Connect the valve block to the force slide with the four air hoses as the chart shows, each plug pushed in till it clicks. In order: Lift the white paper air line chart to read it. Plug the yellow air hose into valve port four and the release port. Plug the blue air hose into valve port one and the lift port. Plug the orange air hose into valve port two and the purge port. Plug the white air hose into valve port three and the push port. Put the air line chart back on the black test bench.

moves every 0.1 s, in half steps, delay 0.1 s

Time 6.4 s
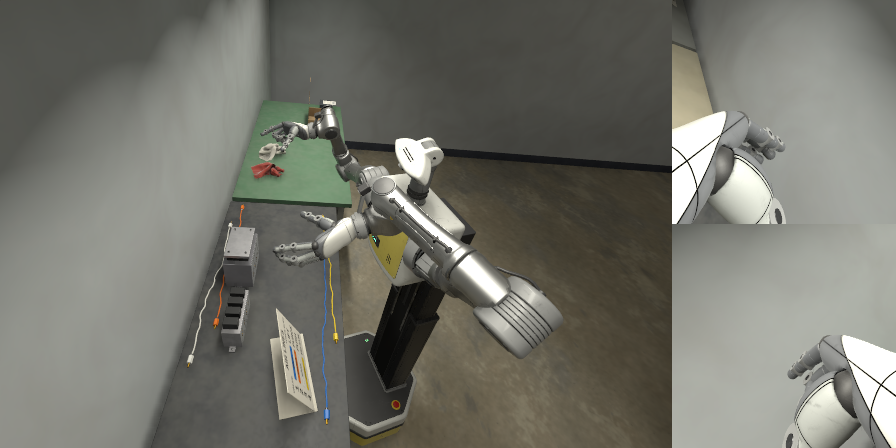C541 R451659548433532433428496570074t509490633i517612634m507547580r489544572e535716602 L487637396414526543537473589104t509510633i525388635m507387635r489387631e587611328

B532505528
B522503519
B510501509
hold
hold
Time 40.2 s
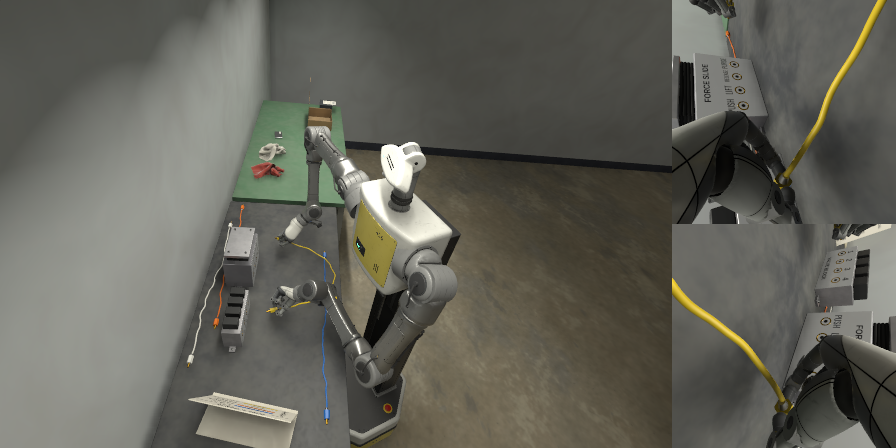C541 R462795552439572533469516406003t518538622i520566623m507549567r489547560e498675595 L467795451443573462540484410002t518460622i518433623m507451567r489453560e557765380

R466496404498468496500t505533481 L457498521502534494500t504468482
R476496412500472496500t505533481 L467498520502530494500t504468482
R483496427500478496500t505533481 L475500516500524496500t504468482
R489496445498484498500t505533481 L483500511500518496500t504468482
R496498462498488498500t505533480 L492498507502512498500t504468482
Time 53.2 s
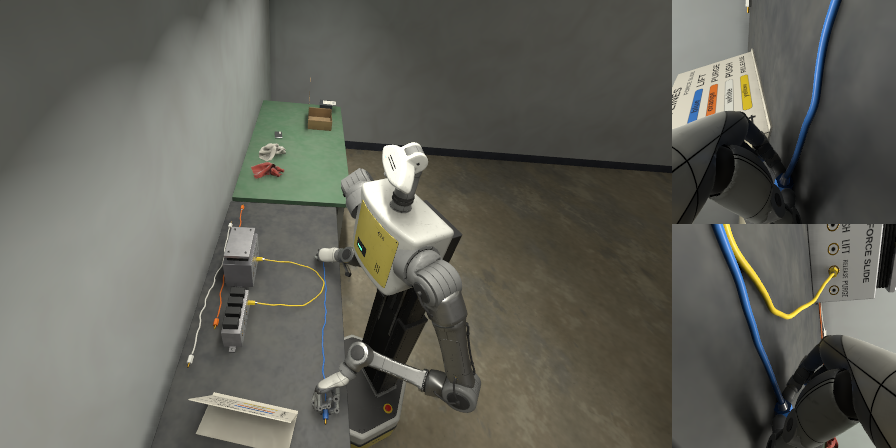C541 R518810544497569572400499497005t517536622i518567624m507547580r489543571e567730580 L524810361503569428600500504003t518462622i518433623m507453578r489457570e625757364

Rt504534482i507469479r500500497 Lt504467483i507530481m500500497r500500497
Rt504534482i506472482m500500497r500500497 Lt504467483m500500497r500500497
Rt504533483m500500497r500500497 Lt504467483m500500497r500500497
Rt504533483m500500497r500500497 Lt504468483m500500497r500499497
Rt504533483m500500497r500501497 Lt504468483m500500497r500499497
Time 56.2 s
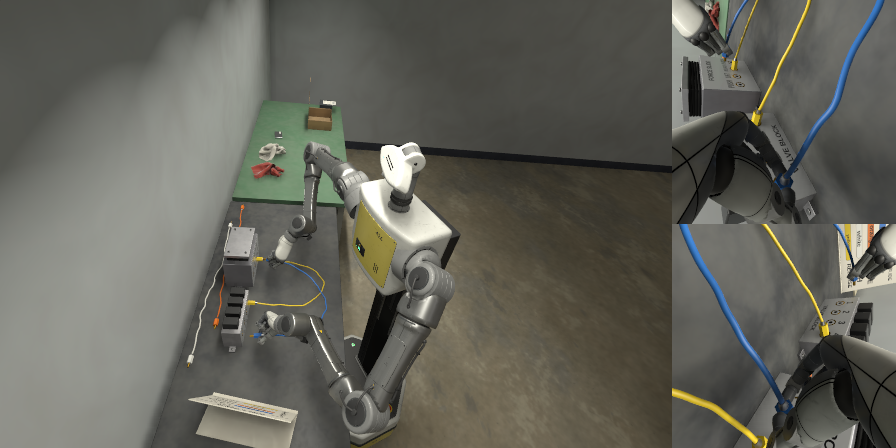C541 R454789513436573523494526404003t518538622i519566623m507549568r489547560e498693593 L457790421437575478513483402003t518461622i519434623m507451567r489453560e542739339

R493498486500488498500t505533481 L490496529500514498500t505467481
R498496494500494498500t504530483i505473484 Lt505467481
Rt504525486i504478488m500500498r500501499 Lt504470483i505527484
Rt503520490i503483492 L502498500502500500500t503475487i504523488m500500499r500500499
Rt502516493i501487495 Lt503480490i503518492m500499498r500499498
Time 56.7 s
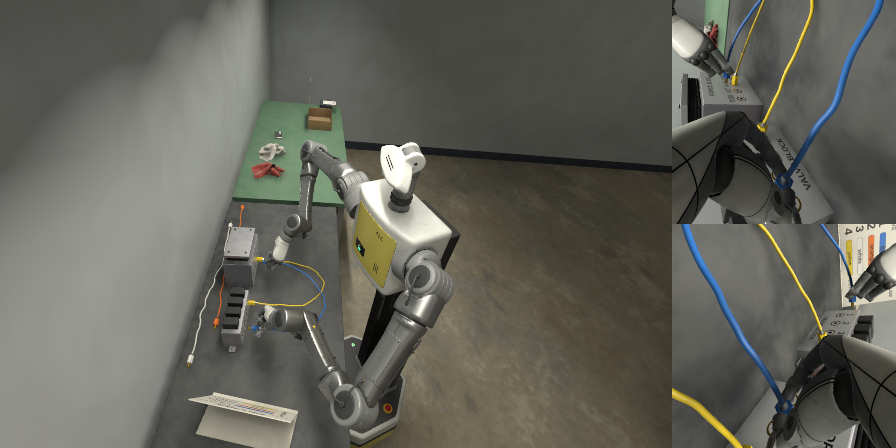C541 R452789511436574520500526403003t518538622i519566623m507549567r489547559e496692592 L455789425437575482507482402003t518461622i519434623m507451567r489453560e538737340

Rt502516493i501487495m500500501 Lt502484493i502513495r500499499
Rt502516493r500500501 Lt502484493m499500500
R504498498 L504498498t502484493m500501501r500500501
R506498498
hold
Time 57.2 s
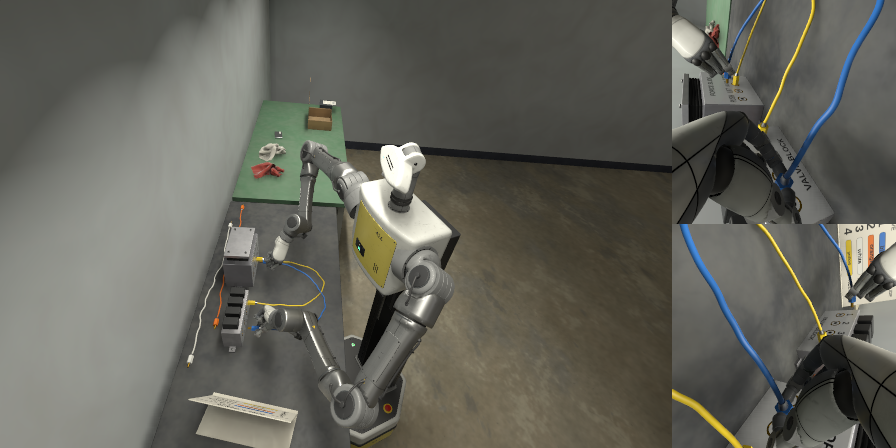C541 R452789511436574520500526403003t518538622i518566623m507549567r489547560e496692592 L455789425437575483507483402003t518461622i519433623m507451567r489453559e538737340

hold
hold
R502508500500500502500 L504506500
R502518500500498504500 L504516500500500504500
R498526502500498506500 L500526500
R494530500499498508500 L496528500500502504500
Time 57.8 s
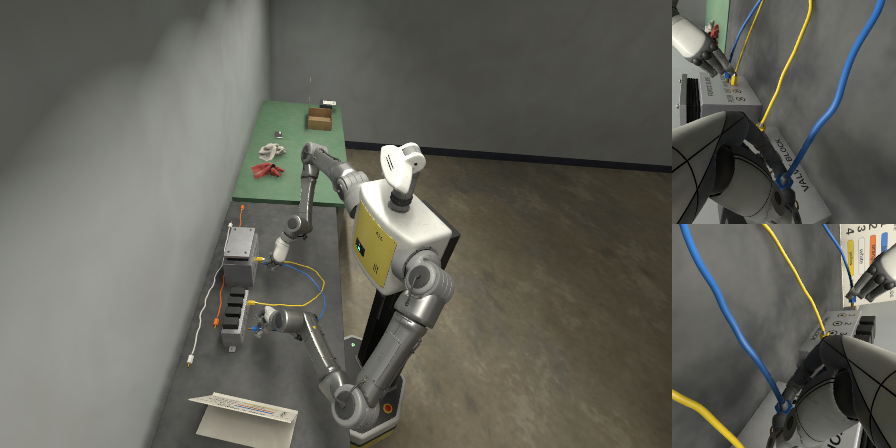C541 R452792511434573519500526403003t518538622i518566623m507549567r489547560e498696592 L455792425436575482507483402003t518461622i519433623m507451567r489453560e539739341

R490528499 L492526499
R488522499 L488522499500500502500
R488512499 L488514497
R490504499 L490504497
R490500499 L492498499
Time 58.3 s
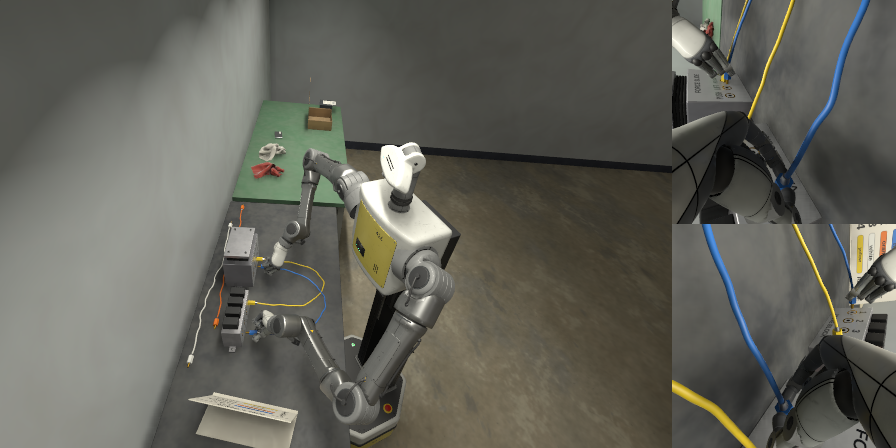C541 R449798511432571519500526403003t518538622i518566623m507549567r489547560e499702591 L452798425435574483507483402003t518461622i519433623m507451567r489453560e539741343

R492498497 L492498499
R494498498 L492498499
R494498500 L494498498
R494498500 L496498498
R496498500 L496498500
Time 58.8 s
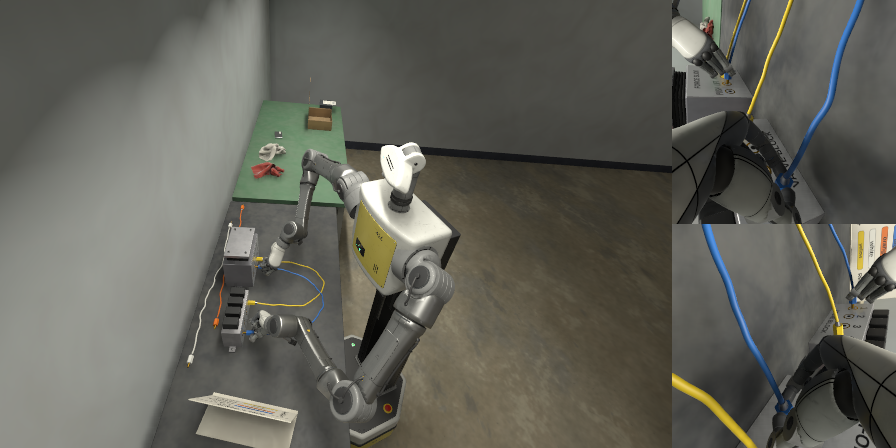C541 R446798511432571519500526403003t518538622i518566623m507549567r489547560e498702590 L449798425434573483507483402003t518461622i519433623m507451567r489453560e537740344

R498498500t502516493r500499500 L498498500
Rt502516493i502487495
Rt503519491i503484493 Lm500500501r500501501
Rt503523488i504481490
Rt504527485i505476487 Lt504479490i503519491
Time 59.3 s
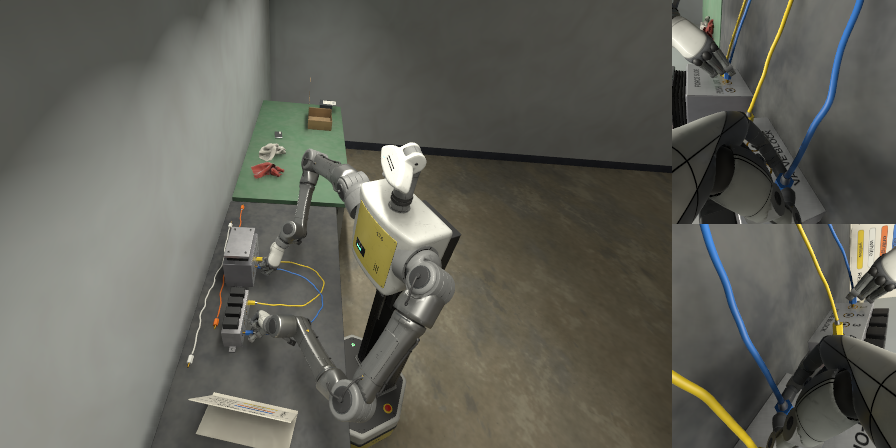C541 R446798511432571519500526403003t518538622i518566623m507549567r489547560e498702590 L449798425434573483507483402003t518461622i519433623m507451567r489453560e537740344

R494498498t505530483i505473484 L494500500t504476488i503522489
R490498497t505533481i504471481 L488500499t505473485i504525486
R484498499t505533481i506471482 L484498499t505470483i503527484
R480498499t505533481 L482498501t506467481i503529481
R480498499t505533481 L478500499t506467480
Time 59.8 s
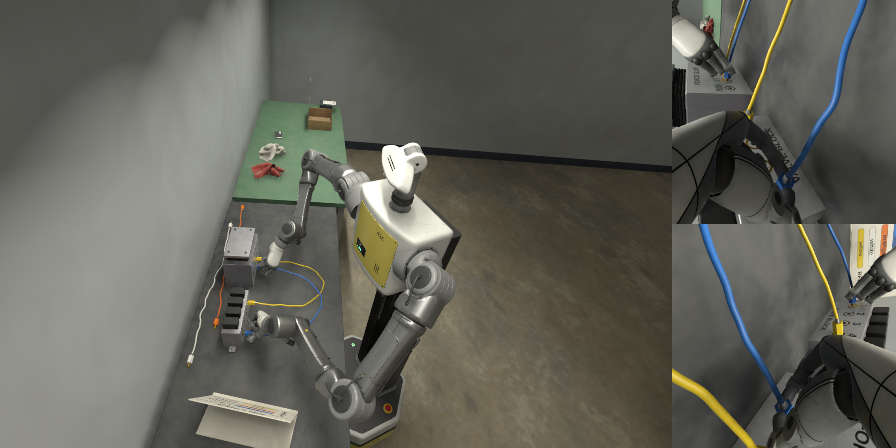C541 R444798511432571519500526403003t518538622i519566623m507549567r489547560e497702590 L447798425435574483507483402002t518461622i520434623m507451568r489453560e535739345

R478498499t505533481 L478498497t506467481
R476498498t505533481 L476498496t504468482i506530479
R474500498t504532482i507470480 L474500498t504468482
Rt504532483 L480500497t504468482
Rt504532482 Lt504467482i506530480
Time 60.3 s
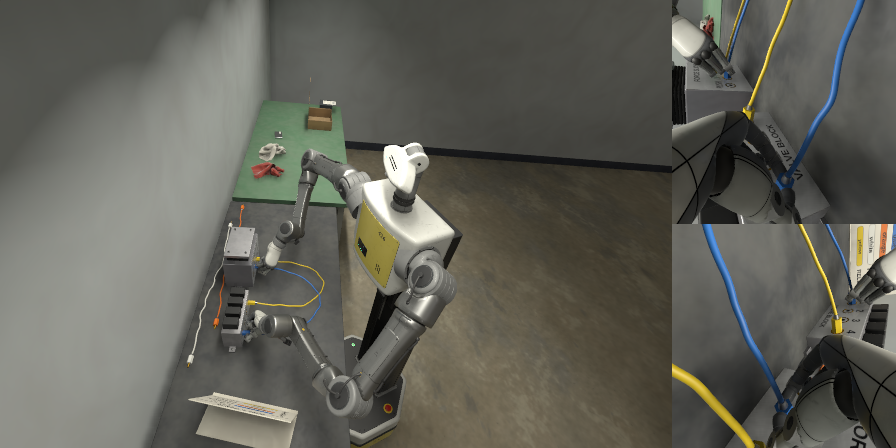C541 R442798510432571518500526403003t518538622i519566623m507549567r489547560e496702589 L445798425435574483506483402003t518461621i519434622m507451568r489453560e533738346

Rt504532482 Lt504467482
Rt504532482 Lt504467482
Rt504532482 L482498497t504467482
R492498499t504532482 L490498497t504467482
R502498500t504532482 L498498498t504467482
R508498501t504532482 L504498496t504467482
R510498501t504532482 L506498496t504467482
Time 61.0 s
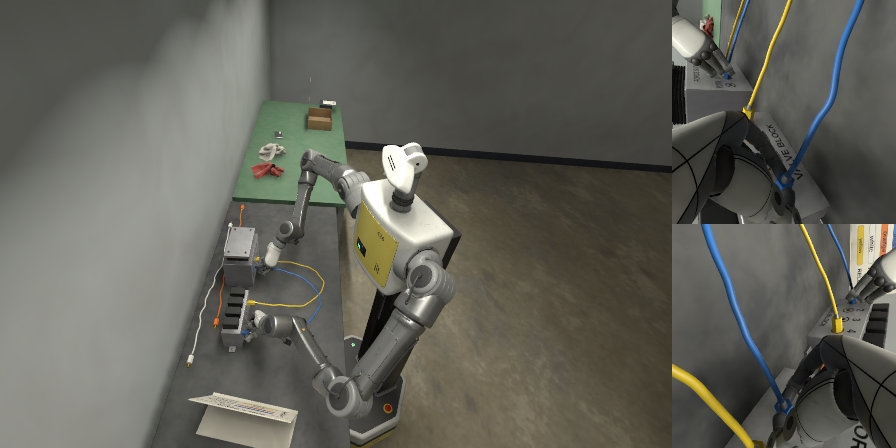C541 R443798510432571519500526403003t518538622i519566623m507549567r489547560e496702590 L445798425434573483507483402003t518461622i519434622m507451568r489453560e534739346

R510498501t504533482 Lt504467482
Rt504533482 Lt504467482
Rt504533482 Lt504467482
Rt504532481 Lt504467482
Rt504532481 Lt504467482
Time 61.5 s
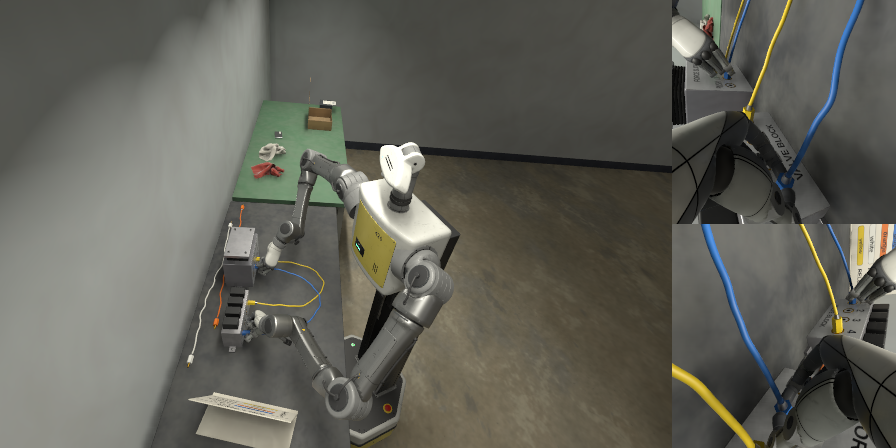C541 R443798511432571519500526403003t518539622i519566623m507549567r489547560e497702590 L445798425434573483506483402002t518461622i519434623m507451568r489453560e535739345

Rt503525487i505476486 Lt503475487i505524486
Rt501509497i502491497 L504498498t501491496i502509496
R506498500t500499500i500500501 L502498498t500501500i501500500
Ri500501500 Li500499500
R504498500 L502496498t500501500
R504490500t500500499i500500499 L502490498t500501500i499500500
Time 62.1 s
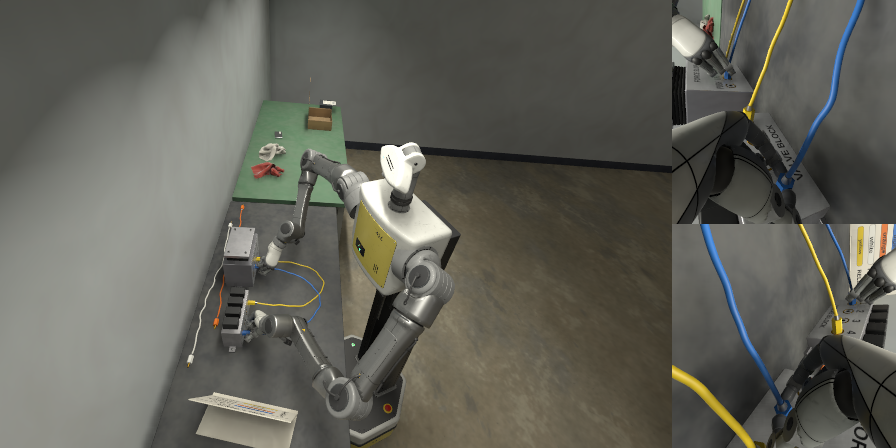C541 R443798511432571519500526403006t517537623i518568624m507549567r489547560e497702590 L445798425434573483507483402005t517463622i519432623m507451568r489453560e535739345

R508478499t500497499i500502499 L504482498t500503500i500498500
R514466499t499493500i499505499m500499504r500499503 L510472499t499506500i500496500m500501504r500501503
R520454501t499496500i499502499m500499506r500498505e492458505 L516462499t500503500i500498500m500501506r500502505
R524442506500504502500t499495500i499504500m500499506r500499506 L522454499500498500500t499505500i499496500m500500506r500501506
R523432512500510502500t499494500i499506501m500500506r500499506 L522448497502496498500t499507500i499494500m500500506r500501506
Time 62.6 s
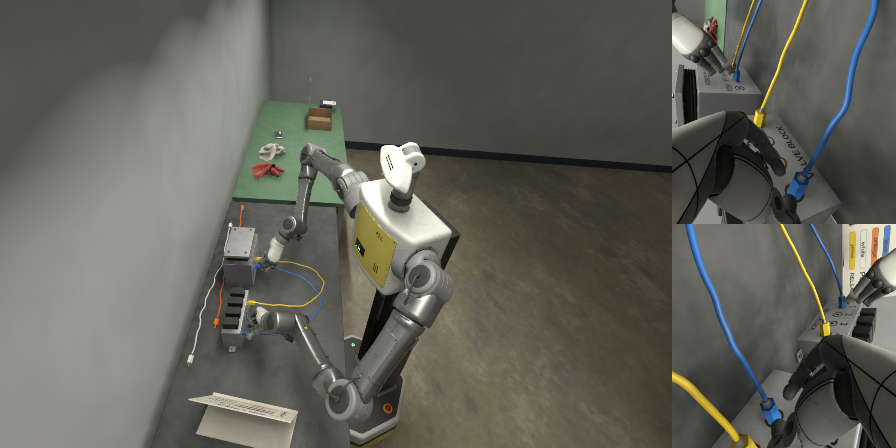C541 R447788511432571519499526403013t517531622i518572623m507548573r489545565e496693592 L448790425434573482507483402012t517468622i518428623m507452573r489455565e535736342

R516424527498518504500t499493500m500499506r500499505 L512446497508486495500t499507500m500501506r500501505
R505418542498526506500i499503500m500499505r500499504 L498446494515476491500t499505500i499497500r500501504
R494420558498532506500i500499500m500499503r500499503 L487450491519470489500i499500500m500501503
R486426569498534506500i500499500m500500502 L479454489521468487500i500501500
R479438577496536506500 L475458486521468487500
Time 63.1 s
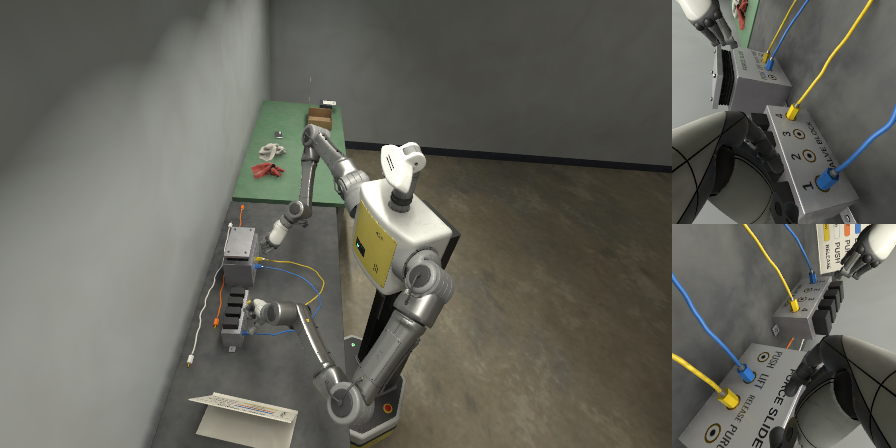C541 R448770522435569532478523405021t515525622i517577623m507547579r489543571e497674594 L447778423444580480524493403021t515475622i517423623m507453580r489456571e535735341

R473448584495536508500 L473460484519468487500
R466462590497536508500 L471466484519468487500
R460474594500534506500 L471470482521468489500
R458486597498532506500 L469474480521468489500
R458492597498532506500 L467480480519468487500
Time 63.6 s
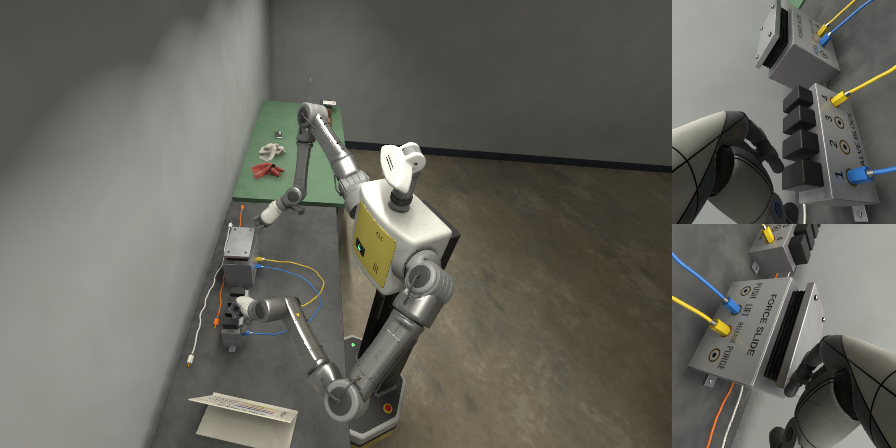C541 R438759547445568548448518416021t515524622i517577623m507547580r489543571e492646587 L440769419460590482552507415020t515475622i517424623m507453580r489456571e533736344

R456498595498532506500 L467484480519468487500
R456504593500530506500 L467490480519468489500
R456510593500528506500 L465496480519468489500
R456514593498528506500 L465500478519468489500
R456518593498530504500 L467506478519468489500
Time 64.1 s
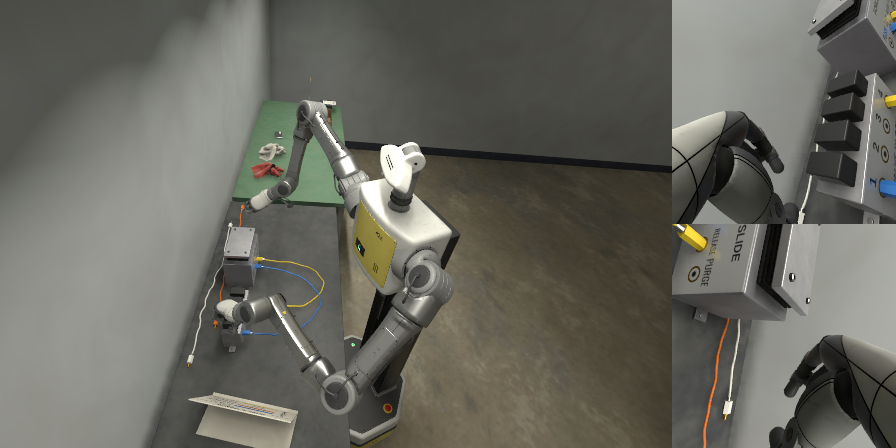C541 R426761573457567560427513433021t515524622i517577623m507547580r489543571e492643585 L430767414476597490576512436020t515475622i517424623m507453580r489456571e530738350

R458520592498530504500 L467512478521468489500
R458524590498528506500 L467518478521468489500
R458530590498528506500 L469524480519468489500
R458536588498530506500 L471532480519468489500
R458542586498532506500 L473538480519468489500
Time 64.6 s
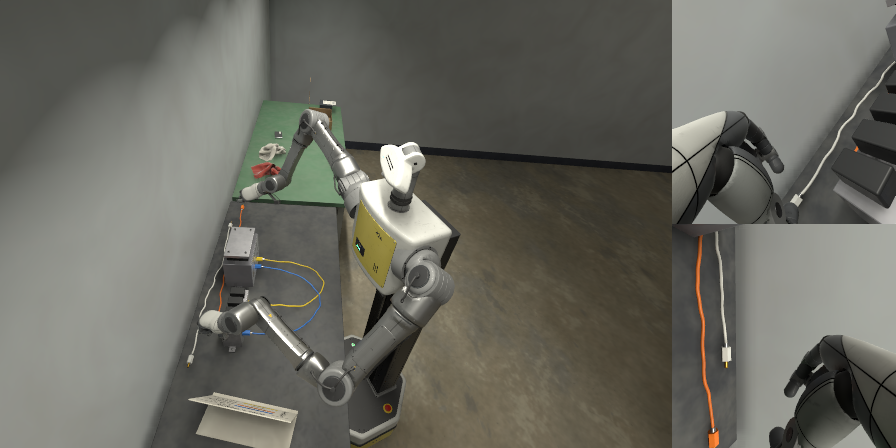C541 R414768598472568568411508455021t515524622i517577623m507547580r489543571e494655590 L421773409489599504593512465020t515475622i517424623m507453580r489456571e528741357

R461550580498532506500e501600512 L475546482519468489500e488504525
R463558576498532506500 L477552482519468489500e485496513
R466568566498534506500 L479558483519468489500e489502521
R470576556498532506500 L483564485519470489500e492510534
R477574541500524506500 L489564489514476493500
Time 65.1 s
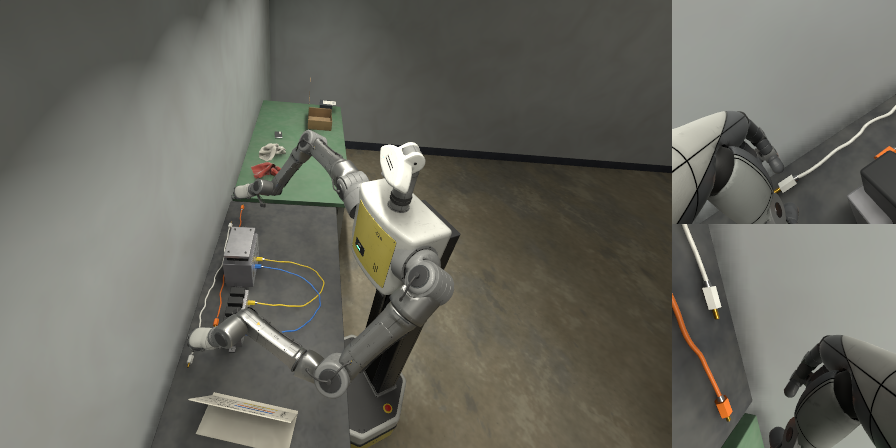C541 R403784619491569571401502485021t515524622i517577623m507547580r489543571e495681593 L414787405497598521600504495021t515475622i517424623m507453580r489456571e525743363

R486568527500516504500 L495556492508484497500
R495552514500508502500 L498542494
R500534504 L500526498
R502518500 L502512498500500500500
L502502498
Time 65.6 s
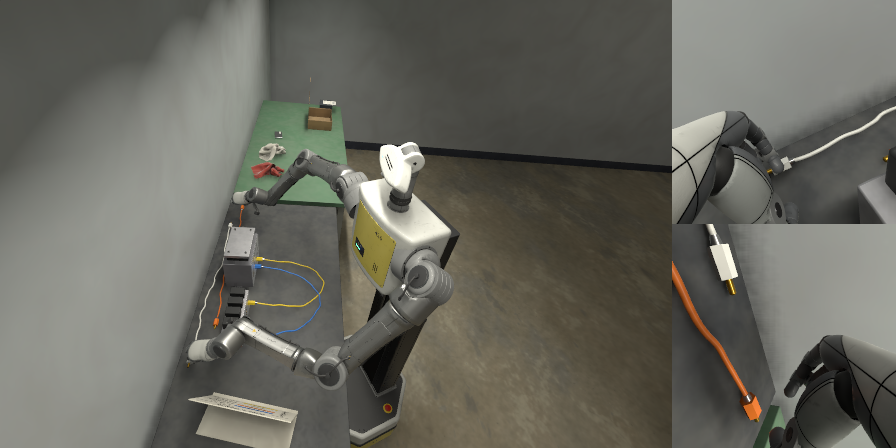C541 R400799626497570572400501495021t515524622i517577623m507547580r489543571e492702588 L413799404498597526600500505021t515475622i517424623m507453580r489456571e525745369

hold
hold
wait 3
R502494498
hold
hold
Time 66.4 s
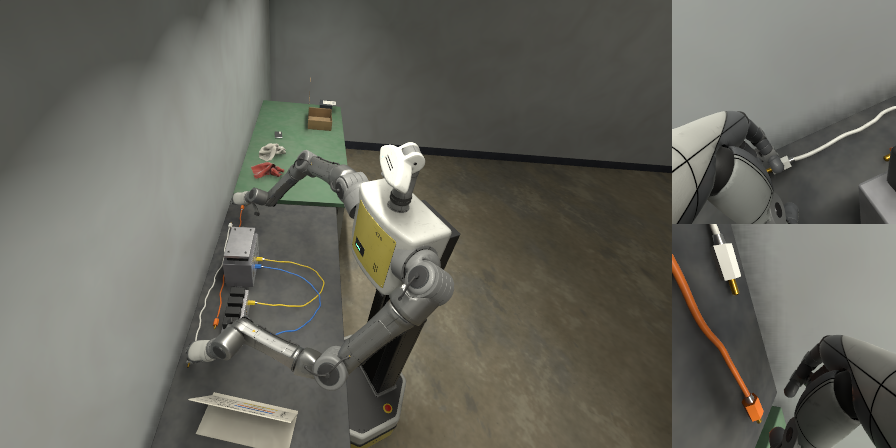C541 R400799625497570572400500495021t515524622i517577623m507547580r489543571e492703587 L412799404498597526600500505021t515475622i517424623m507453580r489456571e525745370

hold
R500508502
R496520504
R496528502500498502500
R500534500
R502532500
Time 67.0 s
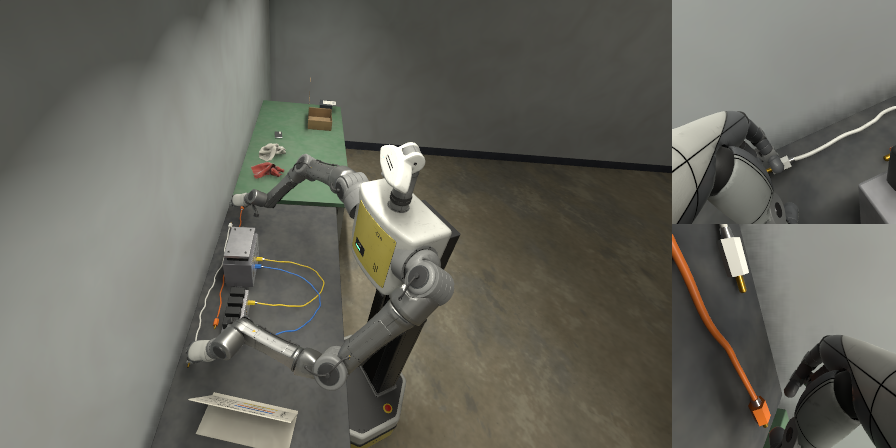C541 R399804626496570571400500494021t515524622i517577623m507547580r489543571e492711584 L412799404498597526600500505021t515475622i517424623m507453580r489456571e525745370

R502524498t500502500i500498500
R502516498t500503499i500497499
R504512498t501510498i502490497m500500497r500501498
Rt500502500i500498500m499500500r500501500
Rt500498501i500502501m500500501r500500501
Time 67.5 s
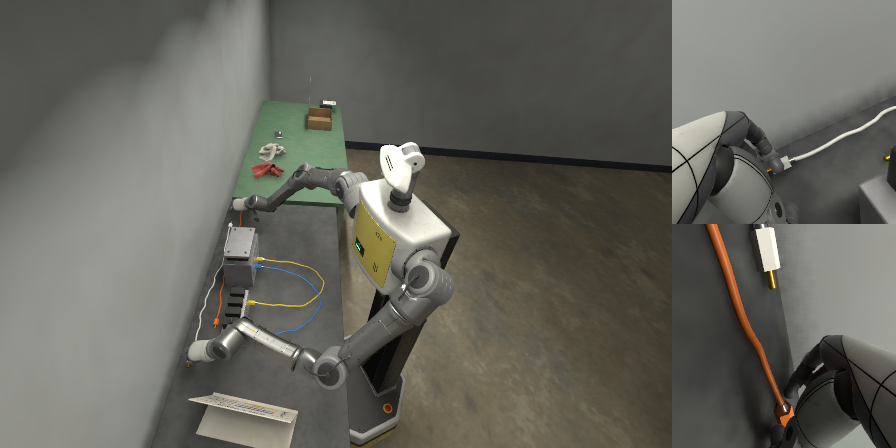C541 R398810626496570572400500494015t516528621i518573622m507547579r489543571e492717581 L412799404498597526600500505021t515475622i517424623m507453580r489456571e525745370

Ri499506502m500500502
Rt500501501i500501502
Rt501504500i500497501
Rt501505500
Rt501505500i501495500
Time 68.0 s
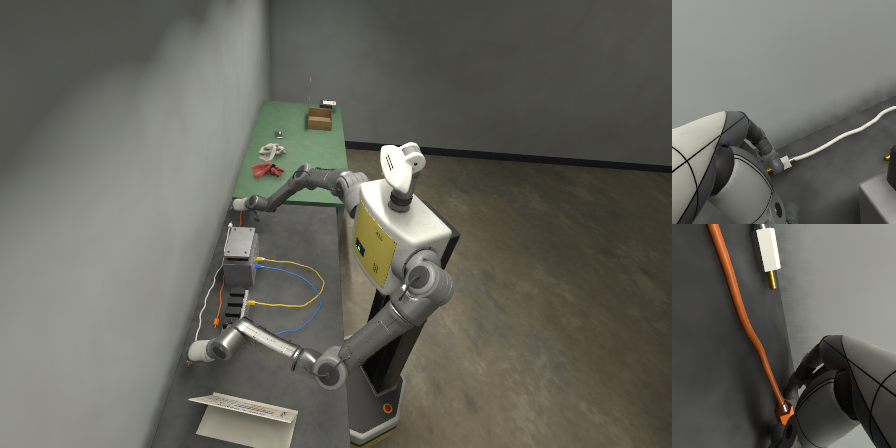C541 R398810626495570572400499494013t516530622i518572623m507547580r489544572e492717581 L412799404498597526600500505021t515475622i517424623m507453580r489456571e525745370

Rt501504500
Rt501505500i501495500
Rt501505500i501495500
Rt501505500
Rt500505498i501494497r500500499
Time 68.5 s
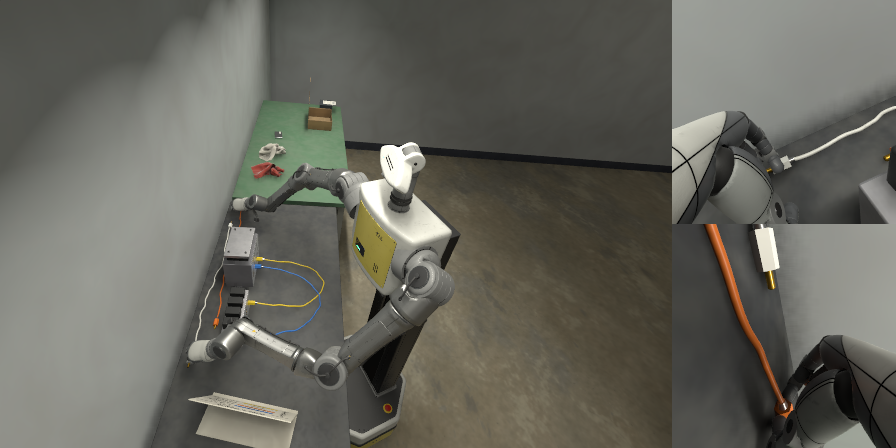C541 R398810626495570572400499494006t517536622i518569624m507547580r489544572e492717581 L412799404498597526600500505021t515475622i517424623m507453580r489456571e525745370

Rt502518492i504481490m500500497r500500497
Rt503530485i506471482
Rt504533483i506469480m500500496r500500497
Rt504533483m500500497r500500497
Rt504532483i506471482m500500497r500500497
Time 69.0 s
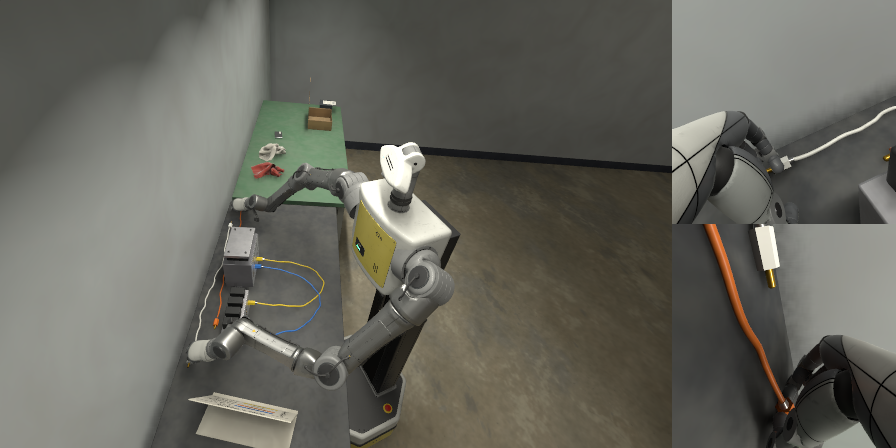C541 R399810626495570572400499494002t518538621i519566622m507547577r489544569e492717581 L412799404498597526600500505021t515475622i517424623m507453580r489456571e524745370

Rt504532483m500500497r500500497
Rt504532483m500500497r500501497
Rt504532483m500500497r500501497
Rt504532483m500500497r500501497
R502500496t504532483m500500497r500501497
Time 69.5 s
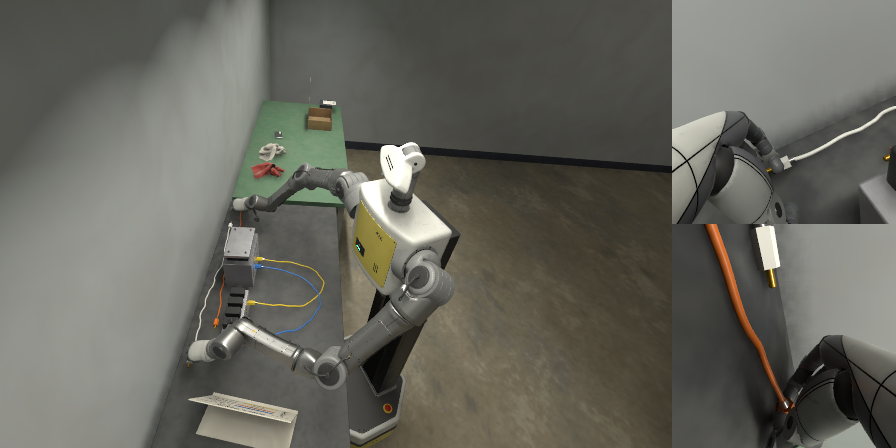C541 R399810626496570572400500494001t518539621i519566622m507547572r489544564e492717581 L412799404498597526600500505021t515475622i517424623m507453580r489456571e524745370

R502490494t504532483m500501497
R505478488t504532483r500501499
R506468472502500500500t503530484i506472483m500501498r500501499e493462516
R505466452t503525488i505476488m500501498r500501499
R506476438t502520491i504481491m500501498r500501498
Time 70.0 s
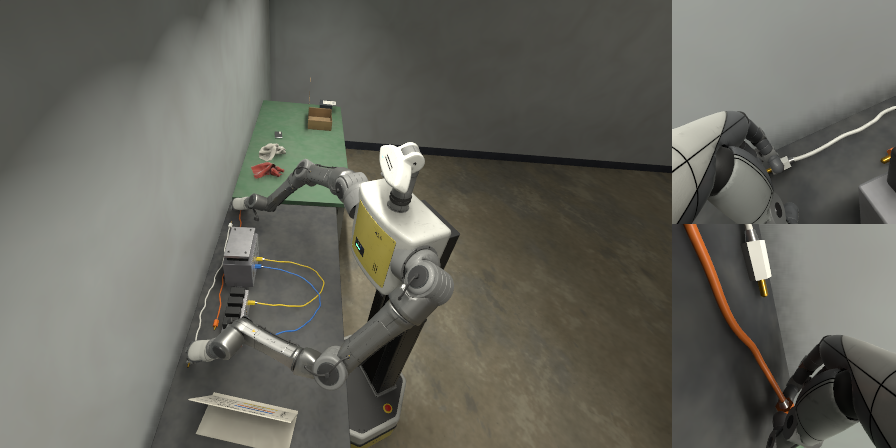C541 R399806622495569572400500494002t518539622i519566622m507548568r489546560e491709585 L412799404499597526600500505021t515475622i517424623m507453580r489456571e525745370

R507486428t502519491
R507492424t502523489i502478489r500501500
R507494426t503522490i496480489m500500501
R507496424t503523489i497479488r500500501
R507498424t504526487i503475486e485508487
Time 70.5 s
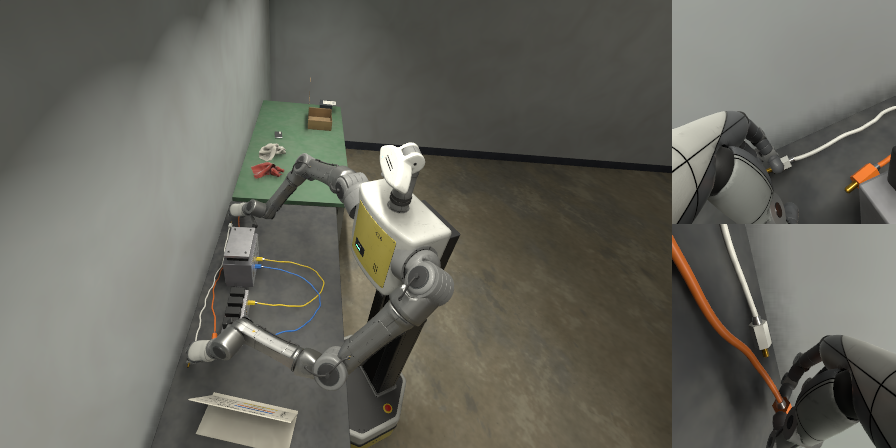C541 R400803603495569572400500494003t518539622i519566623m507549567r489547559e490707585 L412799404499597526600500505021t515475622i517424623m507453580r489456571e525745370

R506498434t503523488i504479489
R505498446t504526486i505476486
R505498460t503526486
R504498474t503521490i502481490m500500499r500500499
Rt502515493i502486494
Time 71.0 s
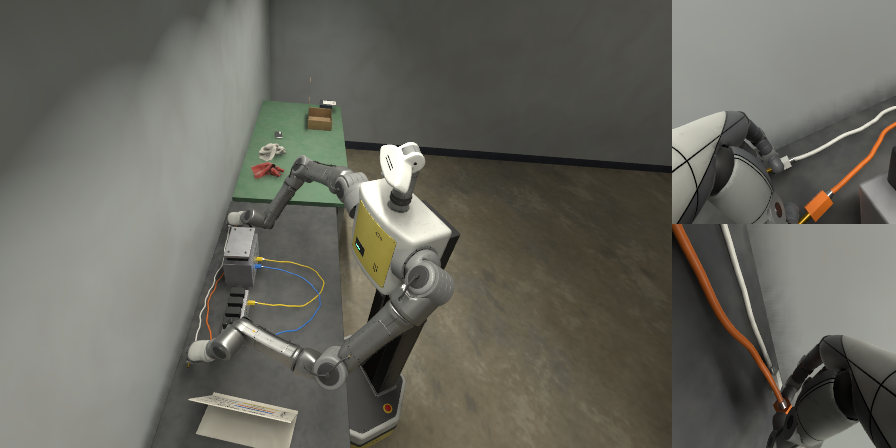C541 R401803588495569572400500494003t518539622i519566623m507549567r489547560e488709583 L412799404498597526600500505021t515475622i517424623m507453580r489456571e525745370

R502498502t502515493i502487494
R501496508t502515493m500500501r500500501
R504496506
hold
R502498500
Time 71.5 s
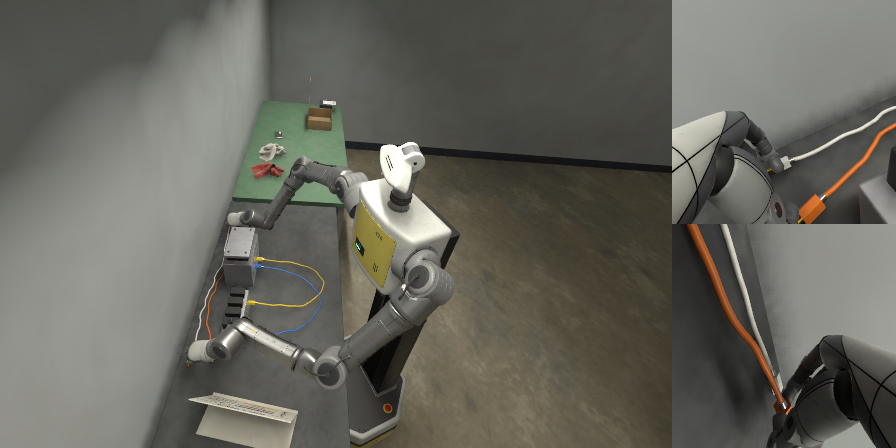C541 R401803589496569572400500494003t518538622i519566623m507549567r489547560e488709583 L412799404498597526600500505021t515475622i517424623m507453580r489456571e525745370

hold
hold
L506500502500494500500
L509502509500490500500
L511504511500486502500
L511506511500484502500
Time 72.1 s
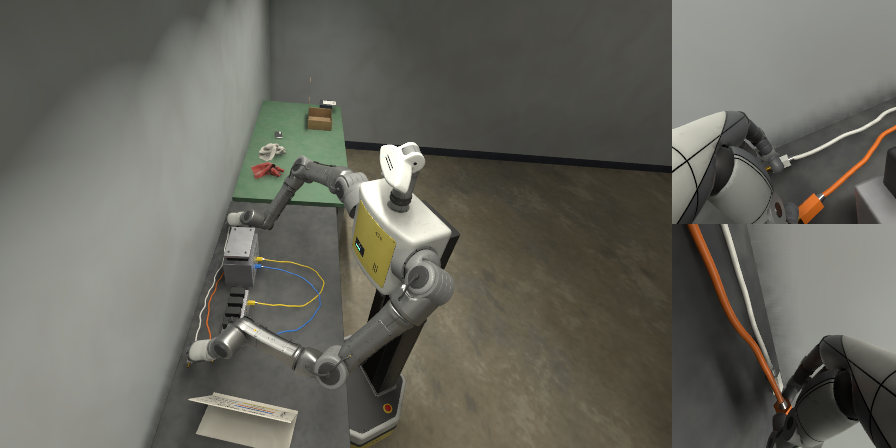C541 R401803589496569572400500494003t518538622i519566623m507549567r489547560e488709583 L413800404498597526600500509021t515475622i517424623m507453580r489456571e526746371

L509508509500484500500
L507508508500482500500
L508510506498482500500
L508512506498484500500
L508514505500484500500
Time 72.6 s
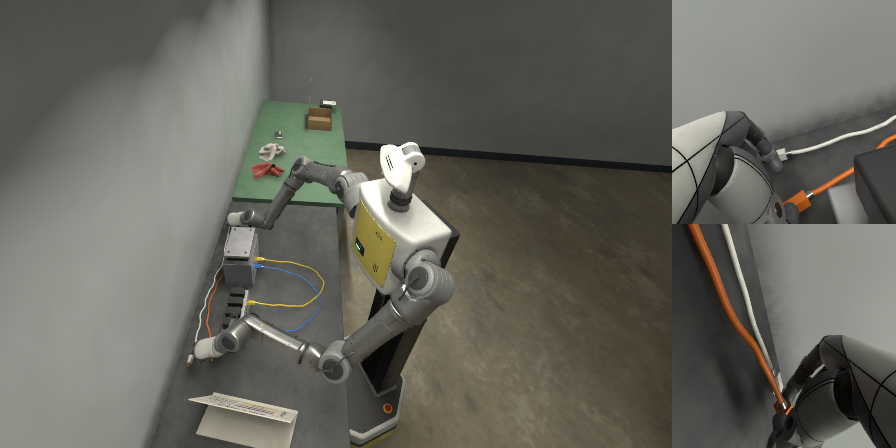C541 R401803589496569572400500494003t518538622i519566623m507549567r489547560e488709583 L415802407493597525597500525021t515475622i517424623m507453580r489456571e529751378

L506516502500486500500
L506524502500492500500
L504528500t500498500i500501500
L504524500t500497499i500503499
L502516500t501491498i501508498m500500498r500500498
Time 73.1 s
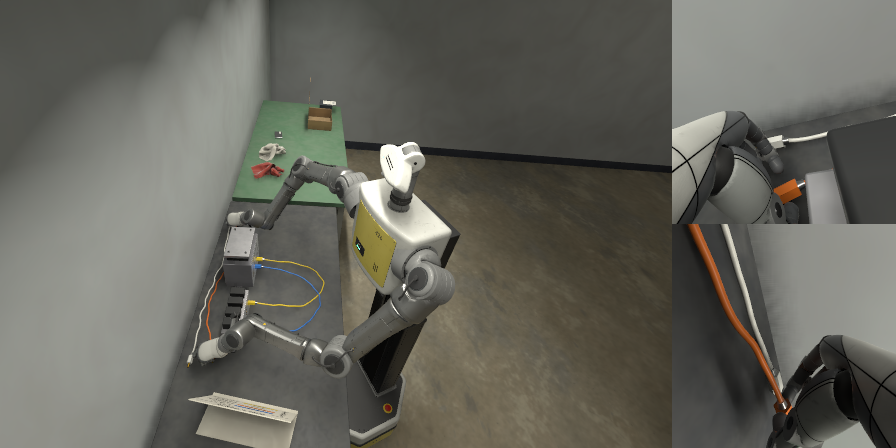C541 R401803589496569572400500494003t518538622i519566623m507549567r489547560e488709583 L415809408492597525594500534019t516474622i517424623m507453580r489456571e530753384

L502506500t500498500i500501500m500499500r500501500
Lt500502501i500498501r500500501
hold
Lt500497501i500503501
hold
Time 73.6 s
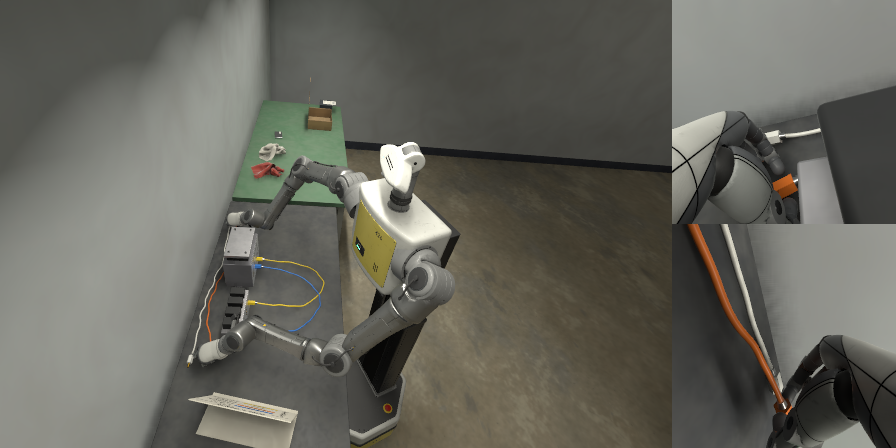C541 R401803589496569572400500494003t518538622i519566623m507549567r489547560e488709583 L415811408491597524594500534016t516472622i518426623m507453580r489456571e530753384

Lt501495500i500504500
Lt501495500i501505500
Lt501495500i501505500
Lt501495500
Lt500494498i500505498r500500499
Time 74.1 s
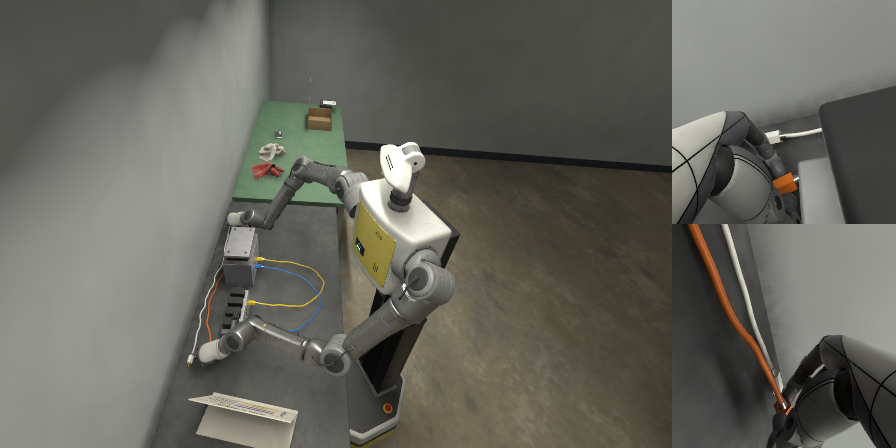C541 R401803589496569572400500494003t518538622i519566623m507549567r489547560e488709583 L415811408491597524594500534007t517465623i518432624m507453580r489456572e530753384

Lt502481492i503518490m500500497r500500497
Lt503470485i506528482
Lt504469484i507529481m500500496r500500497
Lt503474488i505523487m500500497r500500497
Lt502479492i503517493m500500497r500500497
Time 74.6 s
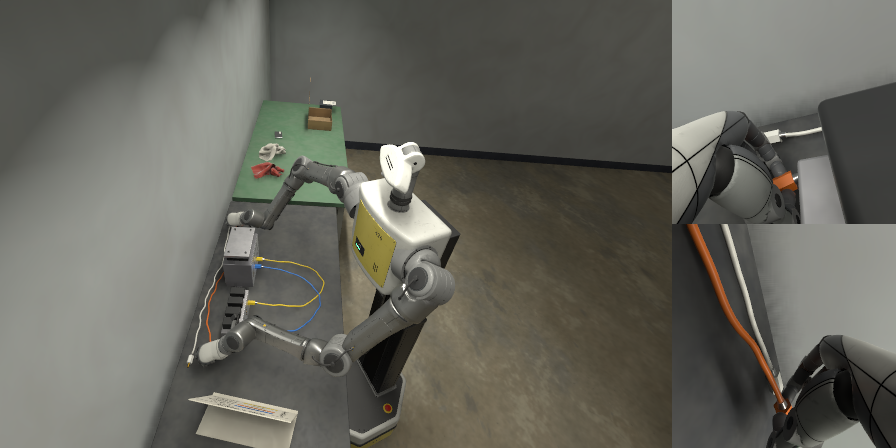C541 R401803589496569572400500494003t518538622i519566623m507549567r489547560e488709583 L415811408491597524594500534003t518463621i519436621m507452577r489456568e530753384

Rt502516493i502488495 Lt501484494i502512496m500500497r500500497
Lt501484494i502511496m500500497r500499497
Lt501484494m500500497r500499497
R502490498 L504492498t501484494i502512495m500500497r500499497
R504478498 L504478498t501484494m500500497r500499497
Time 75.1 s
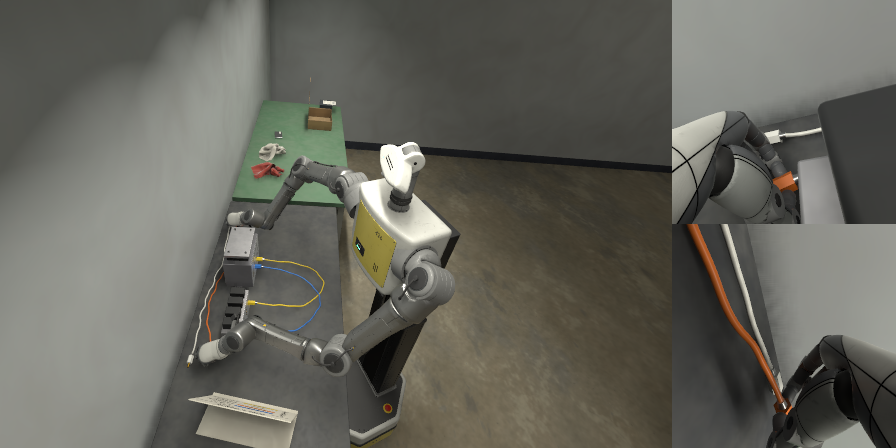C541 R401803589496569572400500494003t518538622i518566623m507549567r489547560e488709583 L415811408491597524594500534003t517463622i519435622m507452572r489455563e530753384

R504462500 L502460500t501484493m500499497
R504446500 L502442500t501484493r500499499e493494486
R502430500 L502424500t501484493r500499499e486486467
R502416498t502518492i502486494 L502408500t502482492i503514494e479474451
R502406496t503521490i503483492 L502396500500500500500t502479490i503517492e470460442
